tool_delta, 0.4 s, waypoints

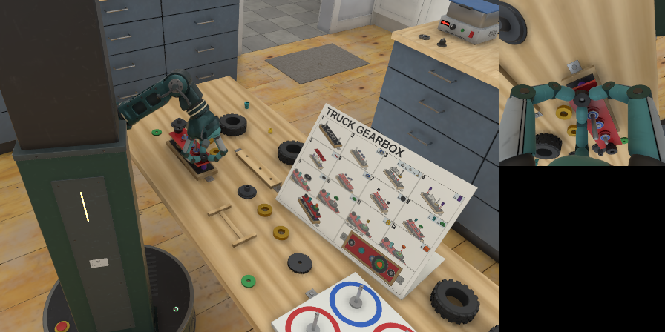R -93 783 999, 0 100 0, -93 0 36, 25, tips 0 -21 135, 18 10 136, -19 11 136. Base. Camera 836, 3 63 78, 100 -5 0

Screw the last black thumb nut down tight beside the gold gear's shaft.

R500501500500500500502t500499501i501501500m500500500 B500500500
